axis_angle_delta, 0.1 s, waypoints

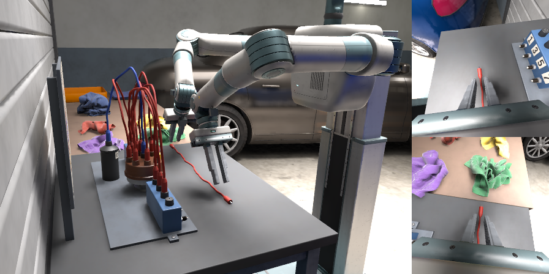R 548 -342 57, 0 -54 -84, -100 0 0, 22. L 548 131 56, -3 54 -84, 100 5 0, 22. Base. Camera 964 982 471, -38 -88 -28, -92 39 2

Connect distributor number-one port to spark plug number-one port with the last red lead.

right position: 0.0 -0.4 -0.8; rotation: -0.71 0.46 0.53 0.2
left position: 0.0 0.4 -0.6; rotation: 0.87 -0.39 -0.30 0.3
base: 0.0 0.0 0.0
